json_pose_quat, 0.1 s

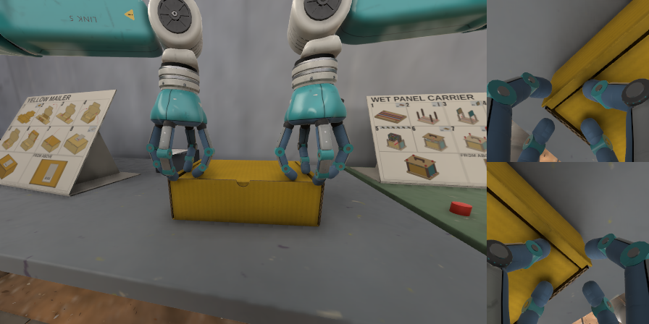R 423 -110 89, -2 -6 -100, -100 7 1, 43, tips 0 -29 123, 28 0 123, 0 28 123, -28 0 123. L 444 107 87, -2 6 -100, 100 -8 -3, 38, tips 0 26 122, 27 0 123, 0 -26 122, -26 0 122. Base. Head 0 12. Camera 171 0 158, 98 0 -21, 0 -100 0
{"right": {"position": [0.423, -0.110, 0.089], "rotation": [0.026, 0.681, -0.732, 0.016], "gripper": 0.043, "thumb": [0.000, -0.029, 0.123], "index": [0.028, 0.000, 0.123], "middle": [0.000, 0.028, 0.123], "ring": [-0.028, 0.000, 0.123]}, "left": {"position": [0.444, 0.107, 0.087], "rotation": [0.029, -0.735, -0.677, -0.012], "gripper": 0.038, "thumb": [0.000, 0.026, 0.122], "index": [0.027, 0.000, 0.123], "middle": [0.000, -0.026, 0.122], "ring": [-0.026, 0.000, 0.122]}, "base": [0.000, 0.000, 0.000], "head": [-0.001, 0.208]}

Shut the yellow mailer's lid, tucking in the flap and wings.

{"right": {"position": [0.424, -0.109, 0.088], "gripper": 0.044, "middle": [0.000, 0.029, 0.123], "ring": [-0.029, 0.000, 0.123]}, "left": {"position": [0.445, 0.107, 0.085], "rotation": [0.027, -0.735, -0.677, -0.011], "gripper": 0.047, "thumb": [0.000, 0.032, 0.125], "index": [0.029, 0.000, 0.123], "middle": [0.000, -0.029, 0.123], "ring": [-0.029, 0.000, 0.123]}}
